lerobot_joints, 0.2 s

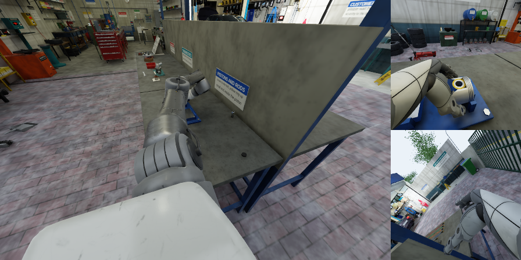R joints 82 45 -26 115 -127 79 -49, 582 38 498, 32 92 -22, 93 -35 -11, 104, tips 9 -10 133, 25 112 135, 7 113 135, -11 113 131. L joints 26 86 -36 33 -134 93 -30, 271 971 55, -9 59 -80, 100 7 -6, 78, tips 11 -6 134, 26 -100 136, 7 -100 136, -11 -45 63. Torso joints 628. Base. Head 71 40. Camera 82 84 535, 24 72 -65, 95 -32 0
{"right_j1.pos": 81.9, "right_j2.pos": 45.2, "right_j3.pos": -25.7, "right_j4.pos": 114.9, "right_j5.pos": -127.0, "right_j6.pos": 78.7, "right_j7.pos": -48.6, "right_grip.pos": 100, "right_thumb_x.pos": 8.8, "right_thumb_y.pos": -10.0, "right_thumb_z.pos": 133.1, "right_index_x.pos": 24.9, "right_index_y.pos": 112.3, "right_index_z.pos": 134.9, "right_middle_x.pos": 6.5, "right_middle_y.pos": 112.7, "right_middle_z.pos": 135.3, "right_ring_x.pos": -11.4, "right_ring_y.pos": 113.1, "right_ring_z.pos": 131.3, "left_j1.pos": 26.5, "left_j2.pos": 85.5, "left_j3.pos": -35.9, "left_j4.pos": 32.8, "left_j5.pos": -134.0, "left_j6.pos": 92.6, "left_j7.pos": -29.9, "left_grip.pos": 75, "left_thumb_x.pos": 11.3, "left_thumb_y.pos": -6.2, "left_thumb_z.pos": 133.6, "left_index_x.pos": 26.1, "left_index_y.pos": -100.4, "left_index_z.pos": 135.7, "left_middle_x.pos": 7.5, "left_middle_y.pos": -99.6, "left_middle_z.pos": 135.7, "left_ring_x.pos": -10.7, "left_ring_y.pos": -44.9, "left_ring_z.pos": 63.2, "t1.pos": 627.9, "forward.pos": 0.0, "left.pos": 0.0, "turn_left.pos": 0.0, "pan.pos": 71.3, "tilt.pos": 40.4}

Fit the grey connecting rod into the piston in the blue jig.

{"right_j1.pos": 81.9, "right_j2.pos": 45.2, "right_j3.pos": -25.7, "right_j4.pos": 114.9, "right_j5.pos": -127.0, "right_j6.pos": 78.7, "right_j7.pos": -48.6, "right_grip.pos": 100, "right_thumb_x.pos": 8.8, "right_thumb_y.pos": -9.9, "right_thumb_z.pos": 133.1, "right_index_x.pos": 24.9, "right_index_y.pos": 112.2, "right_index_z.pos": 134.9, "right_middle_x.pos": 6.5, "right_middle_y.pos": 112.7, "right_middle_z.pos": 135.4, "right_ring_x.pos": -11.4, "right_ring_y.pos": 113.1, "right_ring_z.pos": 131.4, "left_j1.pos": 24.3, "left_j2.pos": 88.6, "left_j3.pos": -35.6, "left_j4.pos": 38.8, "left_j5.pos": -131.3, "left_j6.pos": 95.5, "left_j7.pos": -27.7, "left_grip.pos": 85, "left_thumb_x.pos": 10.2, "left_thumb_y.pos": -1.5, "left_thumb_z.pos": 134.0, "left_index_x.pos": 26.1, "left_index_y.pos": -105.4, "left_index_z.pos": 135.6, "left_middle_x.pos": 6.5, "left_middle_y.pos": -103.6, "left_middle_z.pos": 135.7, "left_ring_x.pos": -10.7, "left_ring_y.pos": -43.9, "left_ring_z.pos": 68.8, "t1.pos": 628.0, "forward.pos": 0.0, "left.pos": 0.0, "turn_left.pos": 0.0, "pan.pos": 71.2, "tilt.pos": 40.4}
